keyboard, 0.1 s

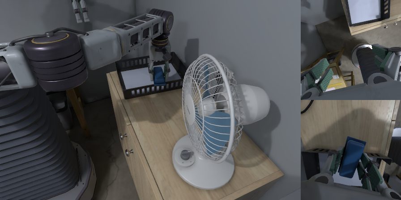R 30 487 676, -1 100 0, -100 -1 -8, 49. L -309 308 866, 0 100 0, 37 0 -93, 112. Camera 612, -1 69 73, 100 1 0

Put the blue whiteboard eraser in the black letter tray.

R> a8 f1 w21 e2 x14
